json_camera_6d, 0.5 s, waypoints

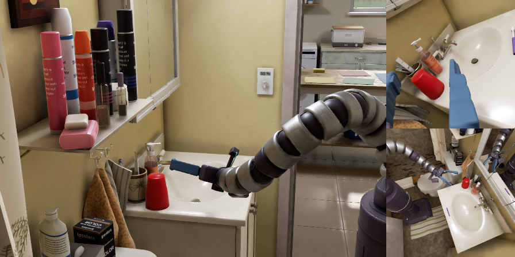R 37 155 1722, -35 -2 94, 90 25 35, 116. Camera 800, -2 -96 -29
{"arm": {"position": [0.037, 0.155, 1.722], "rotation": [0.245, -0.967, 0.067, 0.904, 0.253, 0.345], "gripper": 0.116}}

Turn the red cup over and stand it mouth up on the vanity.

{"arm": {"position": [-0.033, 0.214, 1.739], "rotation": [-0.067, -0.971, -0.230, 0.764, -0.198, 0.614], "gripper": 0.116}}
